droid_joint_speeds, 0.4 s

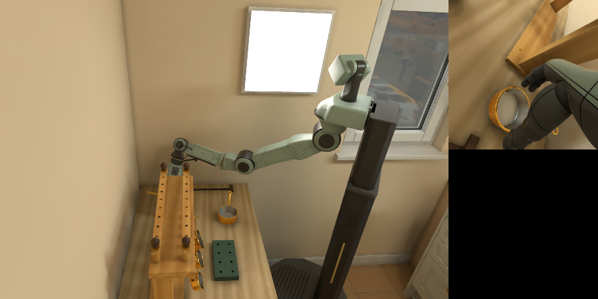R joints -11 53 49 -150 95 74, 755 228 67, 31 -4 -95, -42 89 -17, 104, tips 19 -6 149, 31 118 150, 8 118 150, -13 49 80. Torso joints 562. Base. Camera -58 1352 1147, 36 -78 -51, -89 -45 5

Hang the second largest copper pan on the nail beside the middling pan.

[0.00, -0.03, -0.13, -0.01, -0.14, -0.07, 0.17, 0.000, 0.013, 0.000, 0.000, -0.012, 0.000, 0.000, -0.012, 0.000, 0.000, 0.000, 0.000, 0.000, 0.000, 0.000, 0.000]
